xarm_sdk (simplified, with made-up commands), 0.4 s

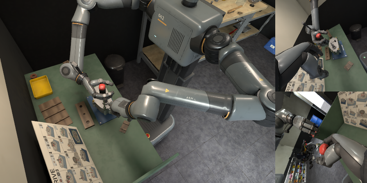R 455 -8 1149, -85 52 0, 49 79 -37, 25, tips 17 26 123, 25 68 124, 6 68 125, -14 68 121. L 492 141 1164, 0 -1 -100, -22 97 -1, 58, tips 16 -9 124, 27 -84 125, 6 -84 125, -13 -40 67. Base. Camera 698 393 1807, -42 -39 -82, -77 62 10
right.set_servo_cartesian([455.1, -7.7, 1149.1, -89.8, -68.5, 58.3])
right.set_gripper_position(223)
right.move_thumb(16.8, 26.0, 123.4)
right.move_index(25.4, 67.6, 124.3)
right.move_middle(5.6, 67.7, 124.6)
right.move_ring(-14.5, 68.0, 120.5)
left.set_servo_cartesian([492.3, 140.7, 1163.9, -179.6, 0.0, -167.0])
left.set_gripper_position(511)
left.move_thumb(16.4, -9.4, 123.5)
left.move_index(26.9, -83.5, 124.9)
left.move_middle(5.6, -83.6, 124.7)
left.move_ring(-13.1, -40.3, 66.9)
base.move(0.0, 0.0, 0.0)

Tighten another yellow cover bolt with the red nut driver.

right.set_servo_cartesian([452.1, -10.6, 1148.7, -90.4, -68.2, 63.8])
right.set_gripper_position(226)
right.move_thumb(16.6, 26.4, 123.7)
right.move_index(25.6, 67.6, 124.3)
right.move_middle(5.6, 67.9, 124.6)
right.move_ring(-14.8, 68.4, 120.5)
left.set_servo_cartesian([491.7, 140.3, 1164.2, -179.6, 0.0, -167.0])
left.set_gripper_position(515)
left.move_thumb(16.5, -9.1, 123.5)
left.move_index(27.4, -83.7, 124.9)
left.move_middle(5.6, -83.8, 124.7)
left.move_ring(-13.2, -40.3, 67.0)
base.move(0.0, -0.1, 0.0)
